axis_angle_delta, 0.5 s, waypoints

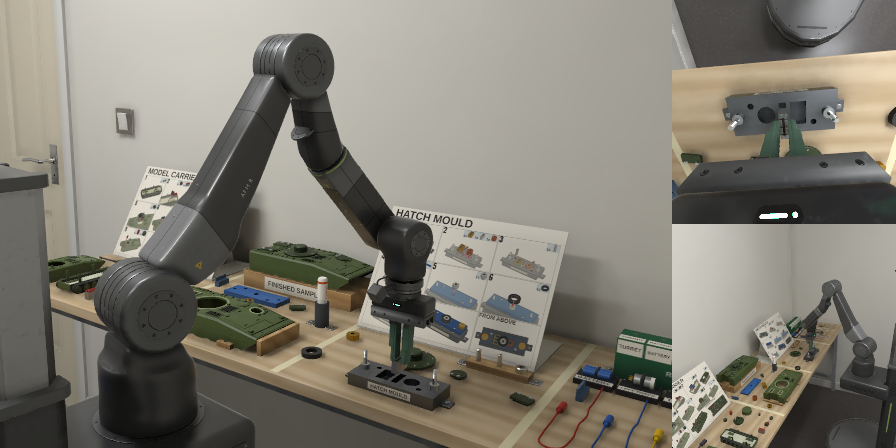R 508 -150 68, 0 0 -100, -12 99 0, 11. Base. Camera -489 -840 593, 74 64 -22, 66 -75 2

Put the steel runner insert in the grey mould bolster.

position: -0.3 -0.3 -1.6; rotation: -0.05 -0.04 1.00 0.5; gripper: 0.0
base: 0.0 0.0 0.0
